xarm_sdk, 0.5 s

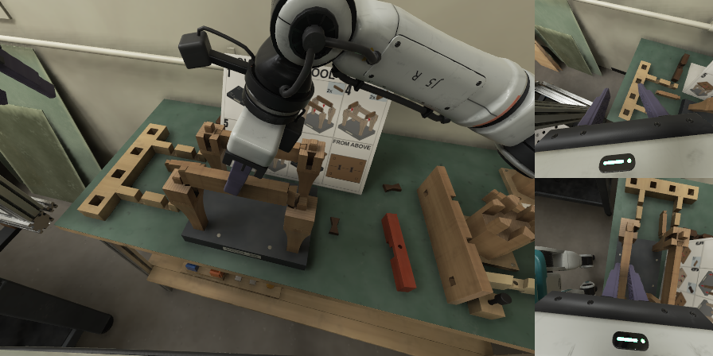R 383 62 240, 7 33 -94, 98 -21 0, 17. L 512 444 311, 55 17 -82, 30 -95 0, 66. Base. Head 2 52. Camera 145 3 553, 62 2 -79, 3 -100 0
right.set_servo_cartesian([383.1, 61.9, 239.8, 179.9, -19.9, 78.1])
right.set_gripper_position(115)
left.set_servo_cartesian([511.8, 444.2, 310.9, 180.0, -35.1, 17.3])
left.set_gripper_position(438)
base.move(0.0, 0.0, 0.0)
head.move(1.9, 51.9)

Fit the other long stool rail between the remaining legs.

right.set_servo_cartesian([383.1, 62.0, 226.6, 179.9, -19.9, 78.0])
right.set_gripper_position(0)
left.set_servo_cartesian([511.7, 444.2, 311.0, 180.0, -35.1, 17.3])
